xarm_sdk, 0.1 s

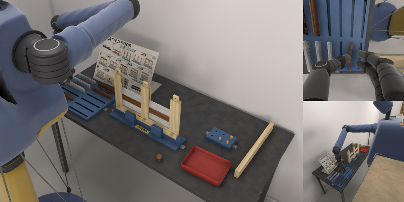R 479 256 136, -8 -1 -100, -100 0 8, 16, tips 0 -20 177, 15 19 178, -15 19 178. Base. Camera -508 -1116 1331, 61 46 -64, 60 -80 0
arm.set_servo_cartesian([479.2, 255.9, 135.6, 175.3, -0.4, -89.8])
arm.set_gripper_position(91)
arm.move_thumb(0.0, -20.1, 176.6)
arm.move_index(15.2, 18.7, 178.5)
arm.move_middle(-15.2, 18.6, 177.8)
base.move(0.0, 0.0, 0.0)

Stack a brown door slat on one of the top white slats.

arm.set_servo_cartesian([481.4, 309.1, 112.2, 175.7, 0.0, -89.8])
arm.set_gripper_position(90)
arm.move_thumb(0.0, -20.1, 176.5)
arm.move_index(15.2, 18.8, 178.4)
arm.move_middle(-15.2, 17.9, 177.7)
base.move(0.1, 0.0, 0.0)
